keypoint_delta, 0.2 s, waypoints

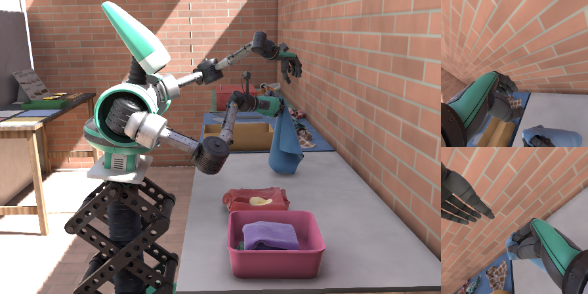R 225 295 1740, 42 14 90, 89 13 -43, 0, tips 16 40 125, 22 52 126, 2 49 126, -13 47 122, -28 49 110. L 285 199 1743, 30 93 23, -72 38 -58, 40, tips 15 -20 124, 21 -75 126, 4 -75 125, -12 -75 121, -28 -77 109. Base. Camera 600, -1 27 96, 100 2 0

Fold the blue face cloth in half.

R503469472494533496494531496t505541477i497475488m504488493r500501500l500500500 L496498569497503469519505455t500500500i500500500m500500500r500499500l500500500 B500501500
